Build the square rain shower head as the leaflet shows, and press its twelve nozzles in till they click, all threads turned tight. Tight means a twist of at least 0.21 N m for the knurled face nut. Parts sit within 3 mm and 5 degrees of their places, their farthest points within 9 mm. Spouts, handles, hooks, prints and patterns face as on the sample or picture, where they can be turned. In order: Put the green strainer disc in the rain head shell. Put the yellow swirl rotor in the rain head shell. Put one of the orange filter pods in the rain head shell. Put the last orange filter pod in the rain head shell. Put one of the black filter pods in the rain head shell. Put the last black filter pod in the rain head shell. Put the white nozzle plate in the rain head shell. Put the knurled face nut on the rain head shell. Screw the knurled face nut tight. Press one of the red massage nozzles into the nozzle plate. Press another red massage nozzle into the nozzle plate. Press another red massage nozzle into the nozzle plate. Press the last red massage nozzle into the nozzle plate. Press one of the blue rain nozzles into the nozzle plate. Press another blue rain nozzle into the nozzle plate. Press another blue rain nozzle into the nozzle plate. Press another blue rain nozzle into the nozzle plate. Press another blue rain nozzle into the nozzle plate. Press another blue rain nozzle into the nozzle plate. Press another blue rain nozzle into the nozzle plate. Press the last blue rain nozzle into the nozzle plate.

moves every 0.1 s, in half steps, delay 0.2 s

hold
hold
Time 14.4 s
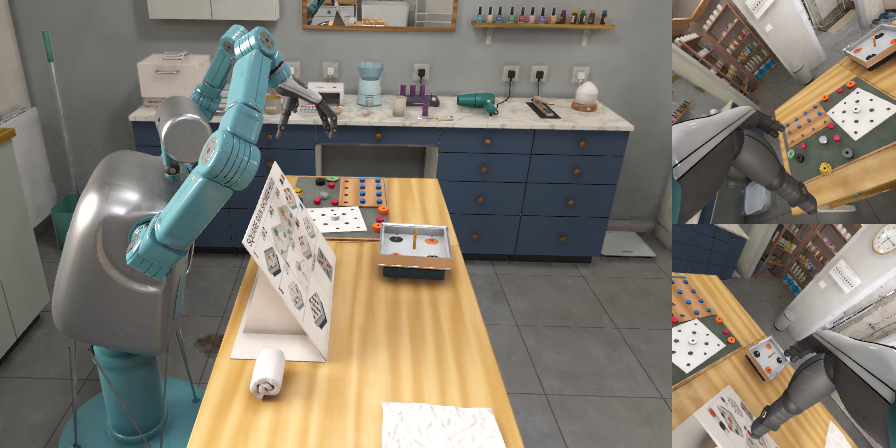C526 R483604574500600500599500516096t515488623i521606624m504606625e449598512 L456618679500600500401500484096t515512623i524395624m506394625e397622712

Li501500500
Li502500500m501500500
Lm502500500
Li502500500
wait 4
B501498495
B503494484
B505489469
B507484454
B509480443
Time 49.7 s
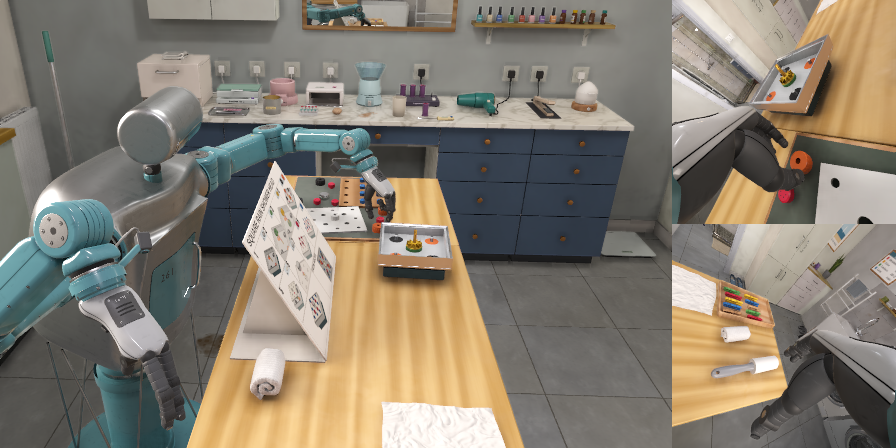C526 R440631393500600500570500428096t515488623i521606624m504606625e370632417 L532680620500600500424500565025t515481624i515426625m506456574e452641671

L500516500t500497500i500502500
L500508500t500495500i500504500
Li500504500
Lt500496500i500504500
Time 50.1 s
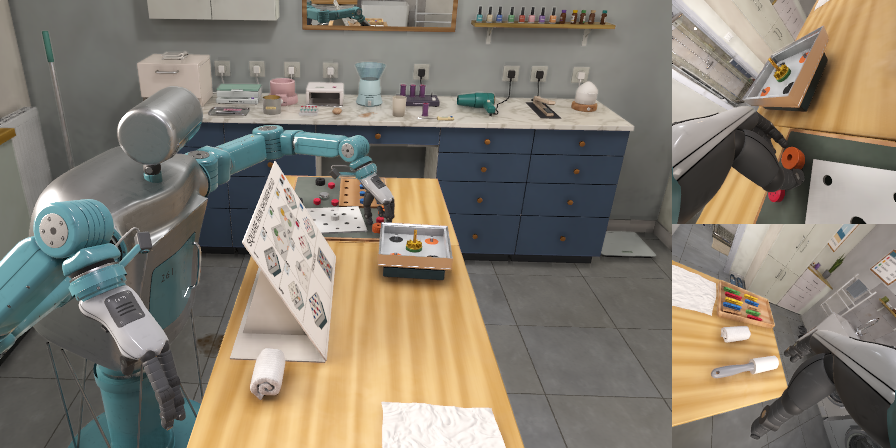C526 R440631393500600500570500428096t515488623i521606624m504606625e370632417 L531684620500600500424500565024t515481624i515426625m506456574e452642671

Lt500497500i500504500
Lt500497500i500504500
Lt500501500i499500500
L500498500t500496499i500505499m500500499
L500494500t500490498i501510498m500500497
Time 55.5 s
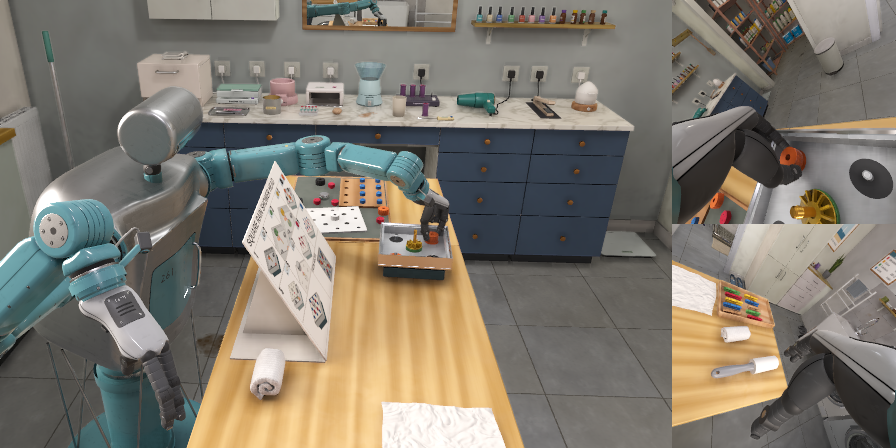C526 R440631393500600500570500428096t515488623i521606624m504606625e370632417 L564675586500600500422500438016t515475624i515432625m506455565e487633617

hold
Lt500497499i500503499
L500500500498502501500t500501500i500501500
Li500499500
L500498500500500500500t500501500i500498500
L500492500t500502500i500497500
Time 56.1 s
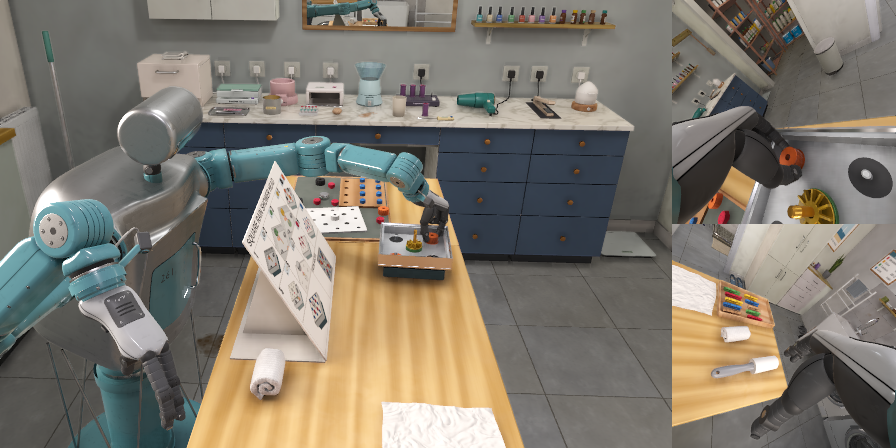C526 R440631393500600500570500428096t515488623i521606624m504606625e370632417 L564675586500600500421500438017t515476624i515432625m506455565e487633617

L500484500t500500499i500499500
L500468500t500505500i500495500m500500501
L500450500t500504500m500501505
L499434505m500501507
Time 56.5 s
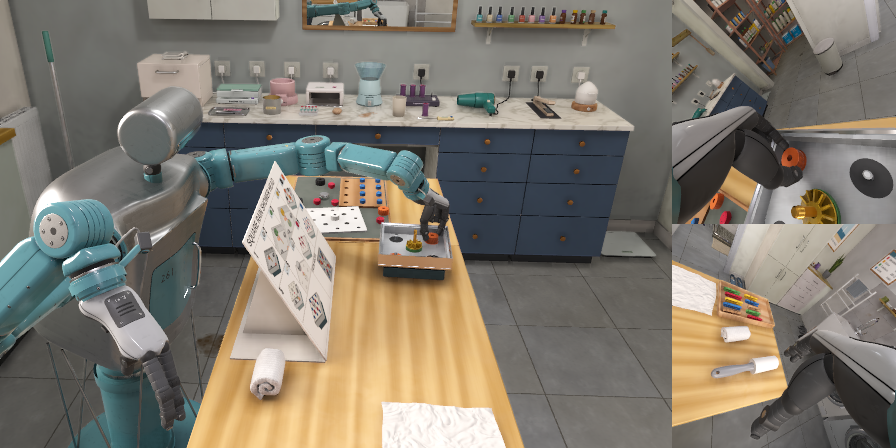C526 R440631393500600500570500428096t515488623i521606624m504606625e370632417 L564674586500600500421500438020t515477624i515429625m506455565e487633617

L495428515500504500500m500501507
L479448549500514500500e484474564
L467476583500522500500m500500503
L459500602500526500500
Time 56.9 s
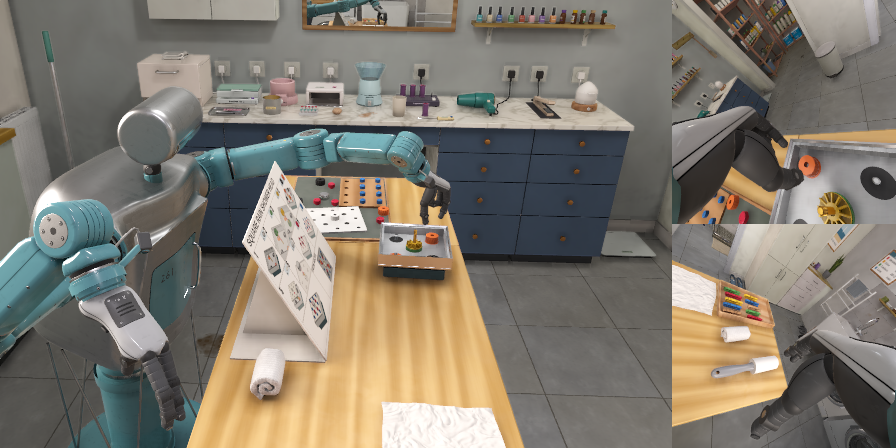C526 R440631393500600500570500428096t515488623i521606624m504606625e370632417 L563661587500600500421500439025t515481624i515425625m506457571e486627616

L459510602500528500500
L458516600498528501500
L458518600498526501500
L459520602500526500500
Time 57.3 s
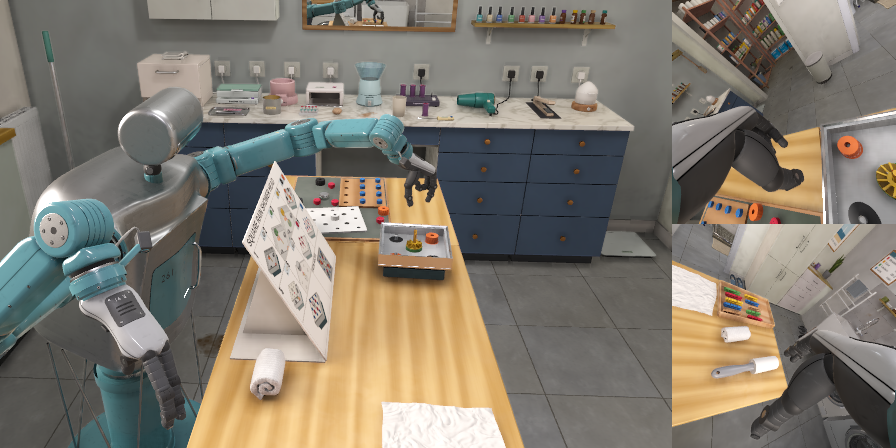C526 R440631393500600500570500428096t515488623i521606624m504606625e370632417 L555659607501600500411501454025t515481624i515425625m506457574e478628642

L461522601501526502500e428518580
L460526599501526502500
L461532593500526500500
L468542581498522501500
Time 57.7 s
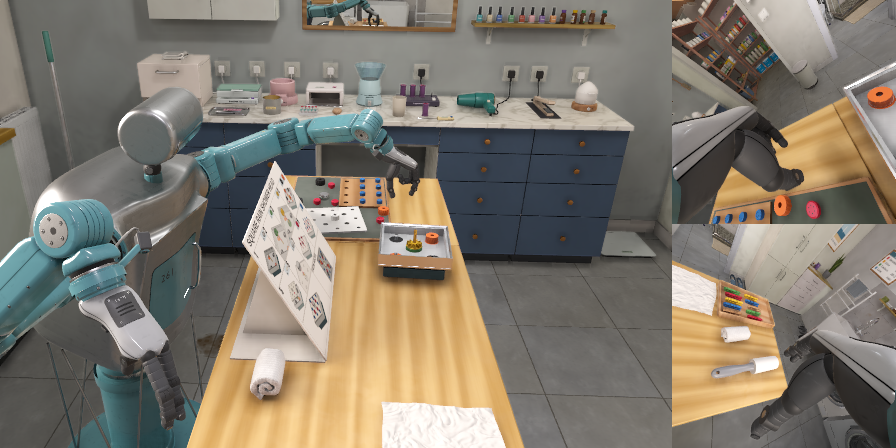C526 R440631393500600500570500428096t515488623i521606624m504606625e370631417 L547663628500600500404500473025t515481624i515425625m506457574e464633662

L475546565498518501500
L482546545500512500500
L489542525
L496532509501502502500
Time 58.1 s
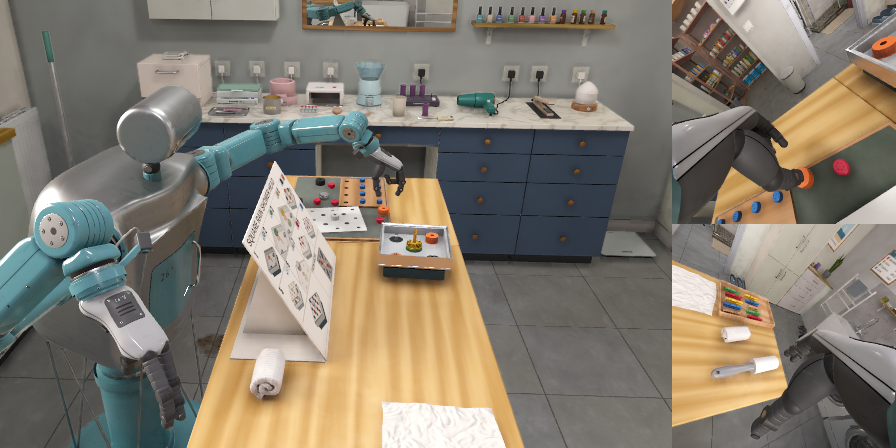C526 R440631393500600500570500428096t515488623i521606624m504606625e369631417 L539671645500600500401500489025t515481624i515425625m506457574e450638672

L499518503
L501506502500500500500
L500502500
L500500500
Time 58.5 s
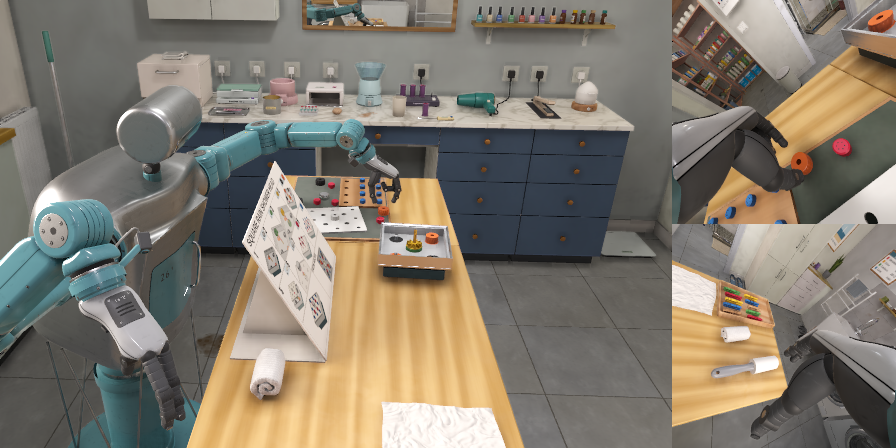C526 R440631393500600500570500428096t515488623i521606624m504606625e369631417 L538678649500600500400500492025t515481624i515425625m506457574e447639674

hold
hold
L500508500
L499518498
L500526500
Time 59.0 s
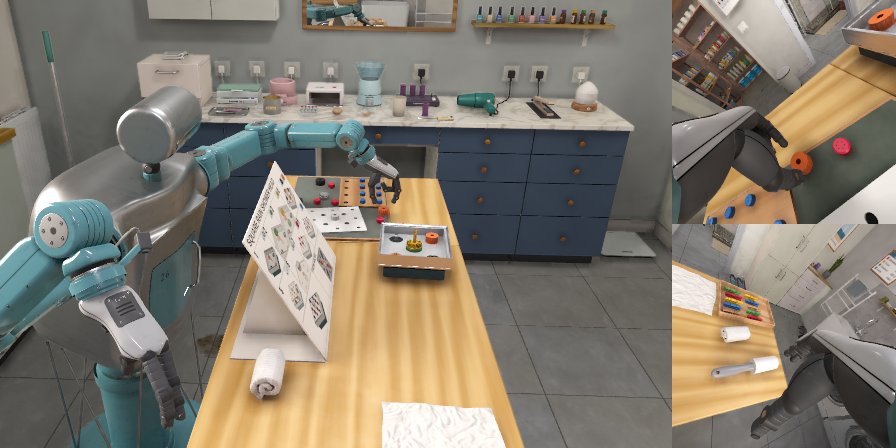C526 R440631393500600500570500428096t515488623i521606624m504606625e369631417 L538678649500600500400500492025t515481624i515425625m506457574e446639674

L500526500
L500522500
L500516500t500497500i500503500
Lt500495500i500505500
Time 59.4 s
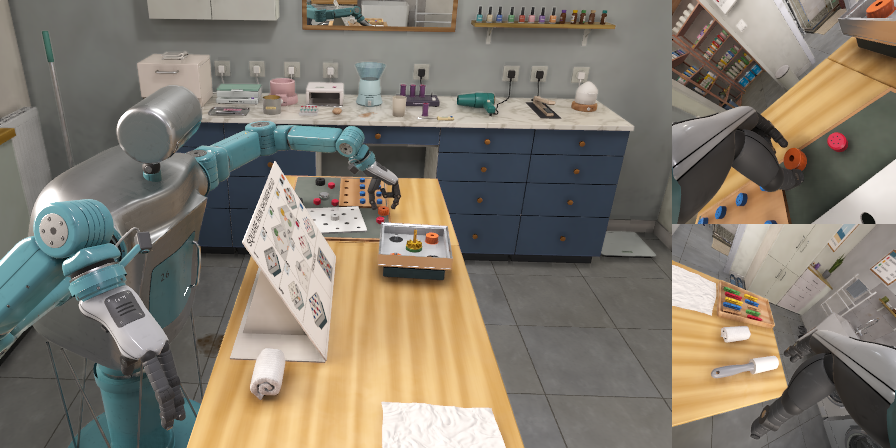C526 R440631393500600500570500428096t515488623i521606624m504606625e369631417 L538683649500600500400500492025t515481624i515425625m506457574e446640674

Li500506500
Lt500496500i500506500
Lt500496500i500506500
Lt500496500i500506500
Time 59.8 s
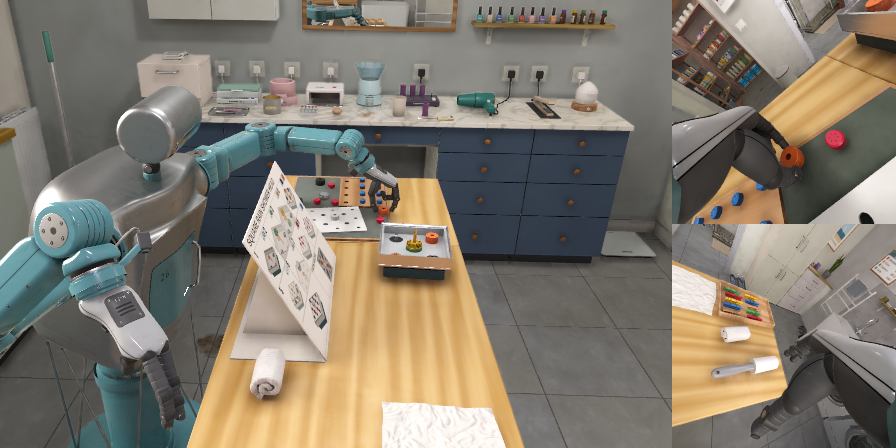C526 R440631393500600500570500428096t515488623i521606624m504606625e369631417 L538685649500600500400500492018t515477624i515430626m506457574e446640675

Lt500499499i500503499
L500494500t501493499i501508498m500500498
L500486500t501488497i502512496m500500497
L500470500t501485496i502513496m500500497
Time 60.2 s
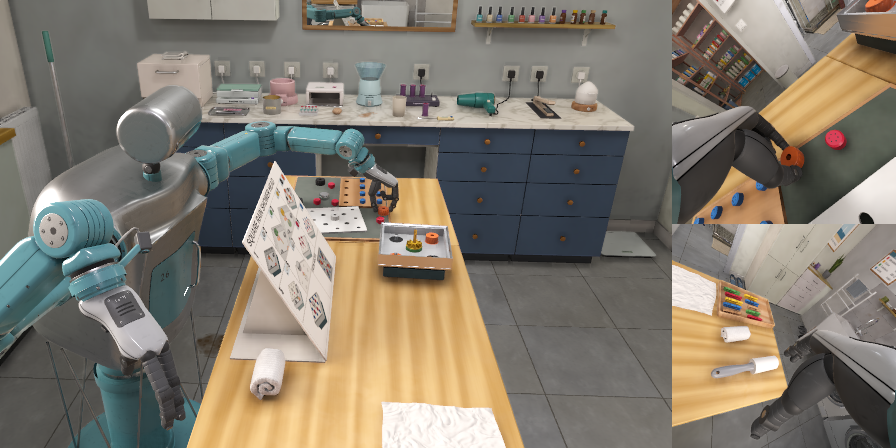C526 R440631393500600500570500428096t515488623i521606624m504606625e369631417 L538685649500600500400500492016t515476624i515433626m506457574e446640675

L500456496t501485496i502514496m500500497
L499440482500498500500m500500497
L500432463500494500500m500500497
L500436436500486500500m500500497
